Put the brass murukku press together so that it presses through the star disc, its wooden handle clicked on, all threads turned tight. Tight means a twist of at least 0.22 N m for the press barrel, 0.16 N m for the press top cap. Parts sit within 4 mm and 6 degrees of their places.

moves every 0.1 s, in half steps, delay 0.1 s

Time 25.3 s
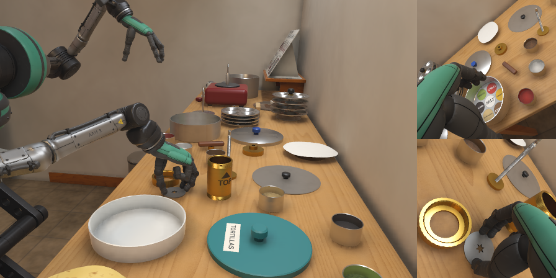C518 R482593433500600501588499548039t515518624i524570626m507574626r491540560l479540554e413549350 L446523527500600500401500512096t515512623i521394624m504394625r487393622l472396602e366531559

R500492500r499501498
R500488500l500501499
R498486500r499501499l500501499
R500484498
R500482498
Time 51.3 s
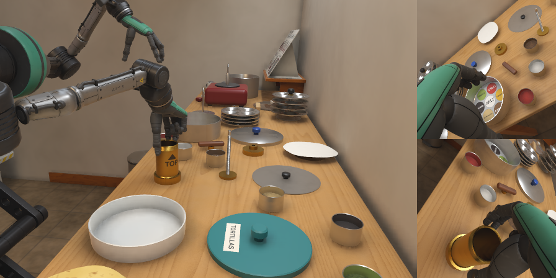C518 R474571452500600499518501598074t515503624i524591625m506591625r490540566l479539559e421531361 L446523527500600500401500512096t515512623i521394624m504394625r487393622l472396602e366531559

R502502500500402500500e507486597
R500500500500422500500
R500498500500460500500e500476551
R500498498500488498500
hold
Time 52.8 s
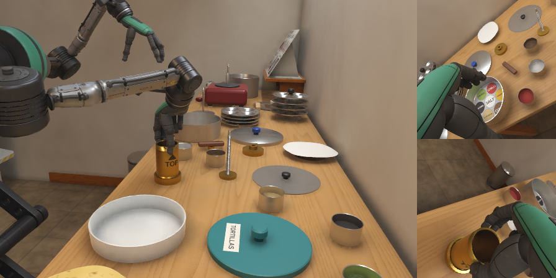C518 R474571452500600500460500592054t515512624i524580626m506582626r490540566l478539560e422528381 L446523527500600500401500512096t515512623i521394624m504394625r487393622l472396602e366531559

R502506500500578500500t501515498i499495499m499493498r500501498l500500498
R498508498500596500500t503525495i498488498m499486497r500500497
R498510498502600500500t502527494i498485498m499485497l501500497
R498508500502602500500m500484497r500500497
R498508500500602500500r500500497l501501498
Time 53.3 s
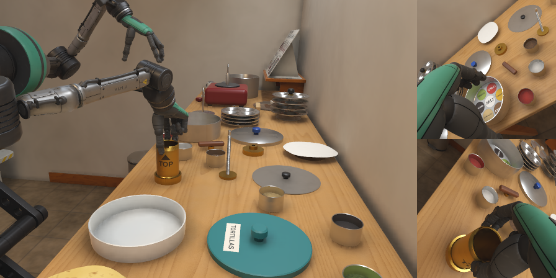C518 R474572452500600500531500595052t515515624i524582625m505584625r491540563l479540557e421529362 L446523527500600500401500512096t515512623i521394624m504394625r487393622l472396602e366531559

R498510500498602500500r500500497l500500498
R500510500498602500500t503525495r500500497l500500498
R500510500498602500500
R502510500498604500500r499501497l500501498
R502510498498604500500
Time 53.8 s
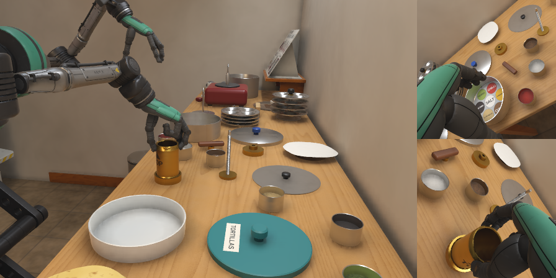C518 R474572453500600501594500533052t515515624i524582625m506584625r491540559l479540554e421520362 L446523527500600500401500512096t515512623i521394624m504394625r487393622l472396602e366531559

R502510498498604500500
R502510498498602500500r500501499l500501498
R502508498496598501500
R501508496496566503500
R499508496498528502500m500486497r500502499
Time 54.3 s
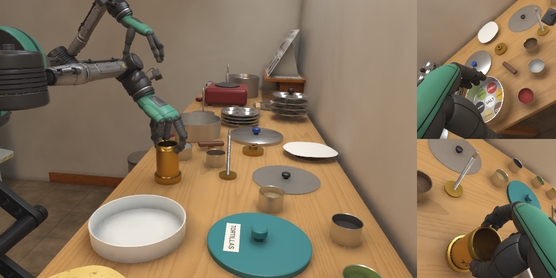C518 R475572453500600501585500448052t517515624i524581625m506583625r490541556l478542551e422520384 L446523527500600500401500512096t515512623i521394624m504394625r487393622l472396602e366531559

R497508496498506500500
hold
Rt499521496i498489499m500489498e499492504
R498504498t499508500i499496500m500496500
R498498498496496503500t500499500i500501500m500501500
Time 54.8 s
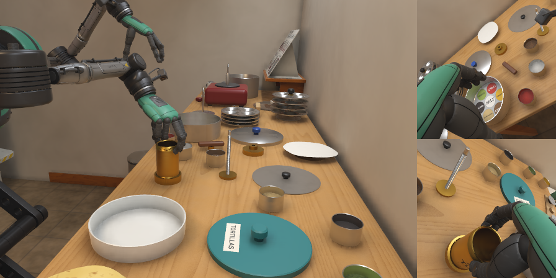C518 R475572453501600501582500443052t517514624i524581625m506583625r490543556l478542551e422520388 L446523527500600500401500512096t515512623i521394624m504394625r487393622l472396602e366531559

R498498498496494503500t500499500i500501500m500501500
R498498500496488503500t500499500i500501500m500501500
R498498500498460500500t499498500i500502500m500502500
R496498501500424500500t499494500i500505500m500505500r500499501l500500501
R496500499500404502500t499490500i500509500m500509500r500500503l500499504
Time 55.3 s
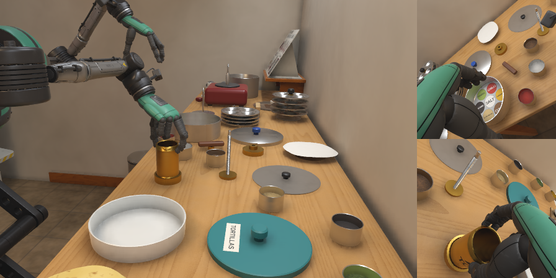C518 R475572453500600499593500462059t517511624i524585625m506586625r490543556l478542551e422519385 L446523527500600500401500512096t515512623i521394624m504394625r487393622l472396602e366530559

R496500499500398502500t499492500i500506500m500506500r500499505l500499503e498502409
R498500498502398502500t499496500m500501500r500497505l501498505
R498498500502398502500t499499500i499499500r500498505l500500503
R500496500502400502500r500499505l500500503
R500498498500402502500l500500502
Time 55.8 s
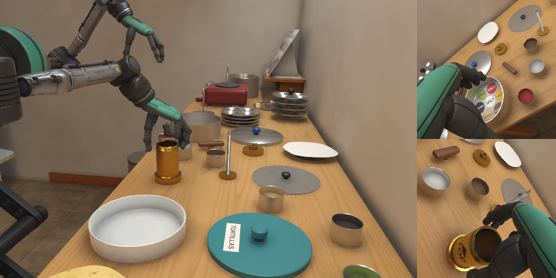C518 R474572453499600498591501542074t516503624i524591625m506591625r490540562l478540556e421521363 L446523527500600500401500512096t515512623i521394624m504394625r487393622l472396602e366531559

R502500498502404502500e498528488
R504498499502404502500
R504498499502402502500l501500501
R502500500502400502500
R502500500502402502500l500499501
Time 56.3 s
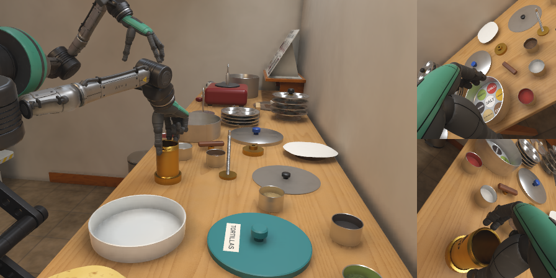C518 R474572453499600498517502599073t515502624i523591625m506591625r490540566l479540559e421529363 L446523527500600500401500512096t515512623i521394624m504394625r487393622l472396602e366531559

R502502500500406500500l500499501e508480602
R500500500500426500500
R502496500500462498500
R500500498500488500500
hold
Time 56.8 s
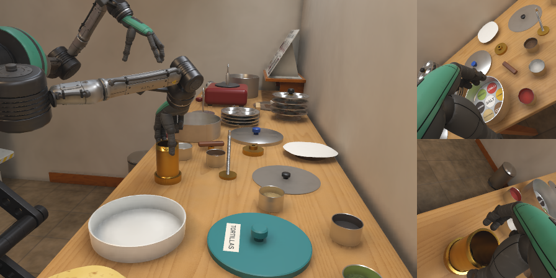C518 R474572453499600499458501591073t515503624i523591625m506591625r490540566l479539560e422528383 L446523527500600500401500512096t515512623i521394624m504394625r487393622l472396602e366531559

hold
Rt500505500i500495500m500495500
R502500498500504498500t500511500i500490500m500489500
R501500494502506498500t500512500i500488500m500488500
R502500491502506500500t500511500i500488500m500488500
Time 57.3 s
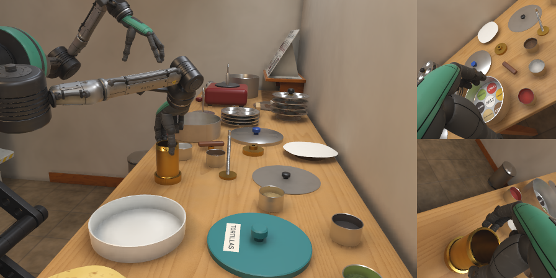C518 R475572452500600499459501591058t515510625i523583625m506583625r490540566l479539560e422528383 L446523527500600500401500512096t515512623i521394624m504394625r487393622l472396602e366531559

R502500491502524500500t500501500i500499500m500498500
R501502496500560498500t501513498i500495499m500494498r500500498l500500498
R498506498500590498500t502525496i499491499m500489497r500500497l501500497
R496508499502602500500t503529494i499487498m500486496
R496508501502602500500t503527495r500500497l501501497
